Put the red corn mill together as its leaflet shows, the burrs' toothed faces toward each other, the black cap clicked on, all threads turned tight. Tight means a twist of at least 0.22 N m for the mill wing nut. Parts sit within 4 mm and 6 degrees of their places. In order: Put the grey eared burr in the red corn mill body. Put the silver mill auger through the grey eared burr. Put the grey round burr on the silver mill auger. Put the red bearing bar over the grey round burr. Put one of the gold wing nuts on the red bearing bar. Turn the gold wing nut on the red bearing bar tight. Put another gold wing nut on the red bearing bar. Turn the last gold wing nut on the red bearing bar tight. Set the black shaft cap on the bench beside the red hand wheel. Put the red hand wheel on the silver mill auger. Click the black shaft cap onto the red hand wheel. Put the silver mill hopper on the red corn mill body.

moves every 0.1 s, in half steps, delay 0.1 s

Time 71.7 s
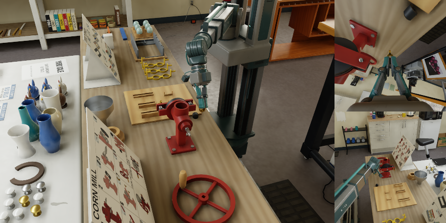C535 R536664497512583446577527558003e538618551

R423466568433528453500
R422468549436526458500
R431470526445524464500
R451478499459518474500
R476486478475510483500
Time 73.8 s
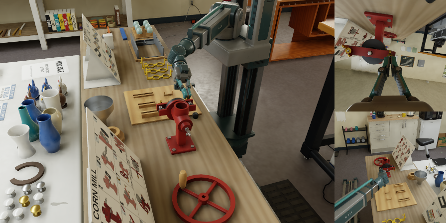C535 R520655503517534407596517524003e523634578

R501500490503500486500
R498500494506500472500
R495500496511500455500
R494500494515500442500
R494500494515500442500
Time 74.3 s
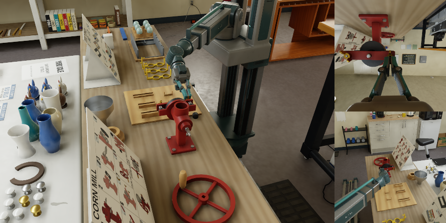C535 R520655502523534409597501524003e521634576

R495500496512500453500
R496500501507502471500
R498500504
hold
R499500506501500497500
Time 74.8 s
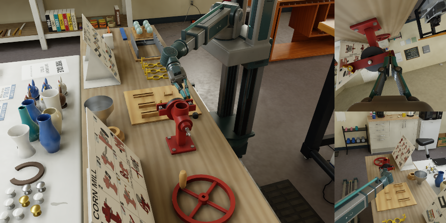C535 R519655502531533411594475523003e515635574

hold
hold
hold
R499500503500500500510
R500500500500500500507
R499500506
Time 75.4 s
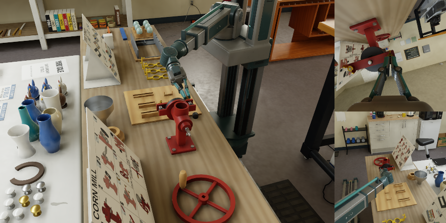C535 R519655502531533411594474523003e515635574

R498500511
R494500521
R493500526
R494500521
hold
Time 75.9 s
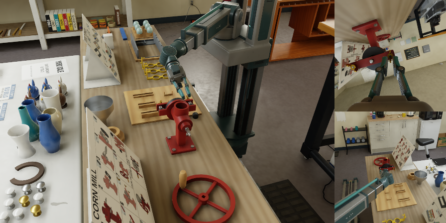C535 R518655505531533411594474523013e515635576

hold
hold
R496504498490500499487
R492510496479500497500
R484516491464504493500
R479520490454508492500
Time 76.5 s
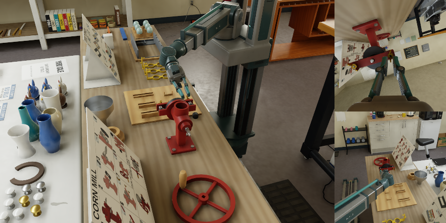C535 R518656506531530410594474524013e514637578

R478520488455512494500
R481518489463514495500
R489512483476512497500
R497510478
R507522481495504503500
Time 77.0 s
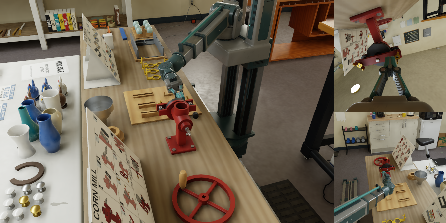C535 R514659503526502403594478525000e514653578

R513536491497502507500
R530532502498500511500
R545514511498500511500
R560498515498500511500
R562488517498500511500
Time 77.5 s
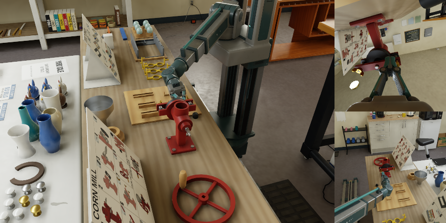C535 R517664501524499403595482524000e517658577

R548472514498498511500
R522454507498500511500
R503440501498500511500
R494438499496500512500
R477454494496500512500
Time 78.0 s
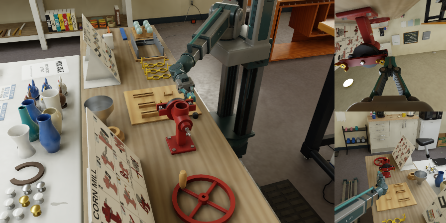C535 R525658504524500403597490524000e525652580

R456480488496500512500
R438494483497500509500
R435504481497500509500
R450522485498500511500
R473544492496500512500
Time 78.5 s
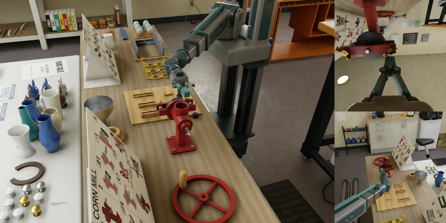C535 R518653502524500403597499524000e518648577

R489558498496500512500
R497562499496500512500
R517550503498500511500
R543528510498500511500
R560514515498500511500
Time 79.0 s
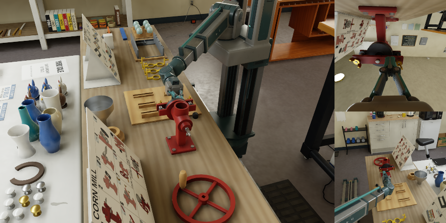C535 R514663501524499403597507524000e514657576

R564506517498500511500
R552486513498500511500
R533462509498500511500
R518442505498500511500
R511436502496498512500
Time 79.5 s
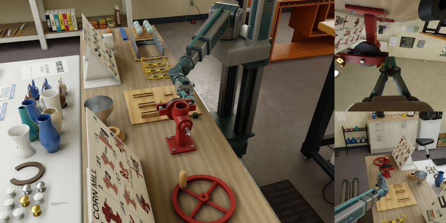C535 R524663503524500403596514523000e524656579

R489448498496500512500
R463466491496500512500
R442480485498500511500
R436486483498500511500
R445508486498500511500
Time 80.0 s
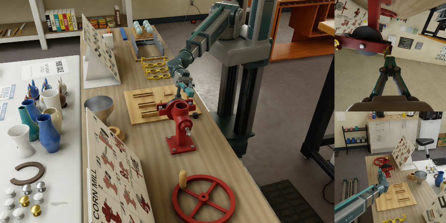C535 R522653503524500403594524524000e521648578

R463534488495500511500
R474554493495500511500
R482560495496502512500
R504554499498502511500
R533540507498500511500
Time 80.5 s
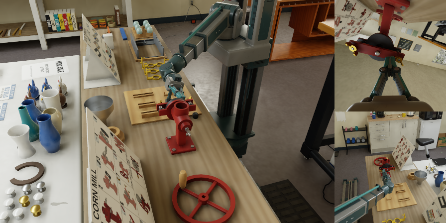C535 R514659500524499403592532523000e514653576

R555530514498500511500
R560522515498500511500
R555498514499500513500
R541470511498500511500
R532450508498500511500
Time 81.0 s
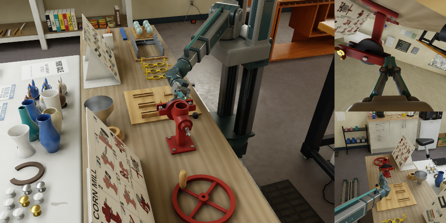C535 R522665502524499403589539522000e522658578

R526442507498498511500
R503446501496498512500
R472458494496500512500
R451464487496500512500
R442470485498500511500
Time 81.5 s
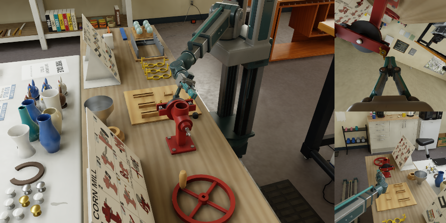C535 R525655503524500403586547522000e524650579

R446492488498500511500
R456524488497500509500
R462546489495500511500
R467554491495502511500
R489554495498502511500
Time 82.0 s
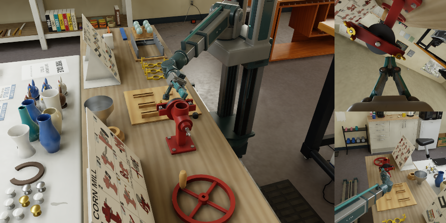C535 R516654501525500403582553521000e515650576

R522546504498500511500
R545542511499500513500
R552536513499500513500
R552514513498500511500
R547484512498500511500
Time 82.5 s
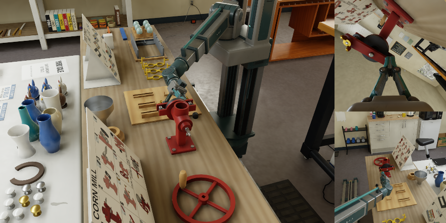C535 R518664501524500403577561519000e518658577

R544460512498498511500
R540452510496498512500
R516448506496498512500
R486452497496500512500
R462452489498500511500
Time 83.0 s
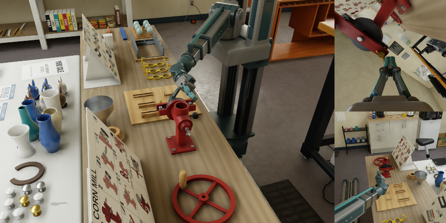C535 R527658503524500403572567518000e525653579

R453454488498500511500
R451480487497500509500
R453508488497500509500
R467520491
R479516494498502504500
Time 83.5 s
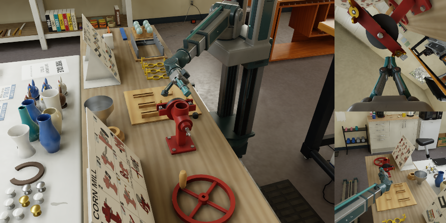C535 R519652502525500403567572517000e518647577

R492508498
hold
hold
R485514496501500504500
R474528493498500508500
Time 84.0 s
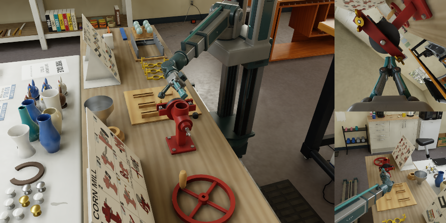C535 R516654501524499403565574516000e516649576

R477534494
R493530497
R506518501
R507510503
R502504513
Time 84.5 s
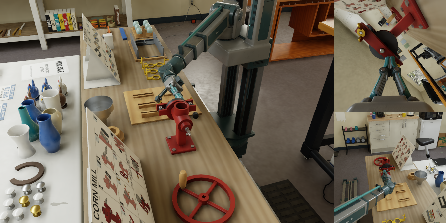C535 R513659500524499403563576515000e513654575

R497500521
R496500522
hold
hold
R500500500
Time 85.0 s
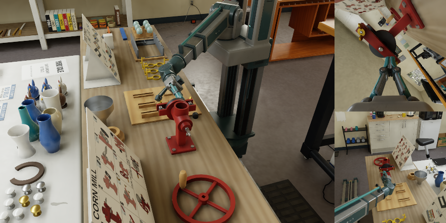C535 R513660503524500403563576515000e514654578

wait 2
R514498503500500500525
R528494506
R538492506
R535494503
R526496492
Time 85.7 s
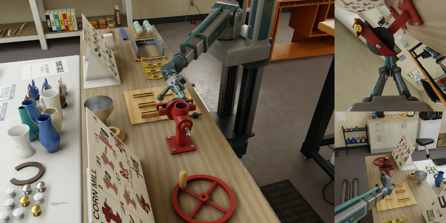C535 R515659503524500403563576515000e516653579

R516498485
hold
R503500491
hold
hold
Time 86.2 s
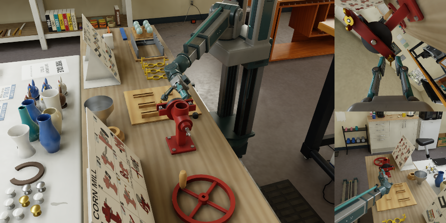C535 R520658502524500403563576515025e520653577

hold
R500500500500500500475
hold
hold
hold
hold
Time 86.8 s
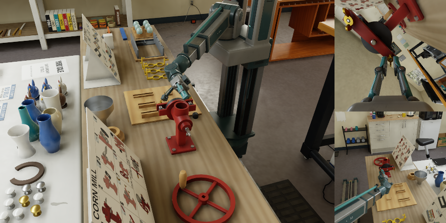C535 R520658502524500403563576515010e520653577

hold
hold
hold
R500500500501500494500
R500500500510500465500
R500500500518500430500
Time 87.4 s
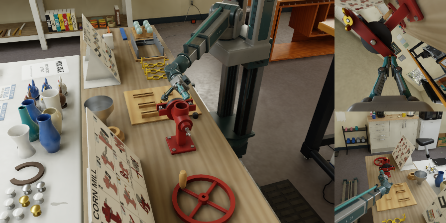C535 R520658502524500403563576515004e520653577

R500500500526500401500
R500500500528500390500
R500500500529500387500
R500500500529500387500
R500500500529500387500
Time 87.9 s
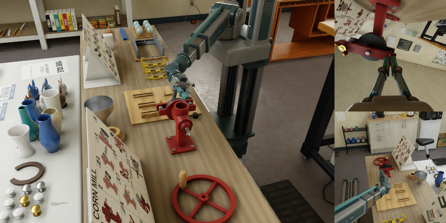C535 R520658502524500403594523524004e520653577

R500500500526500391500
R500500500519500420500
R500500500511500455500
hold
hold
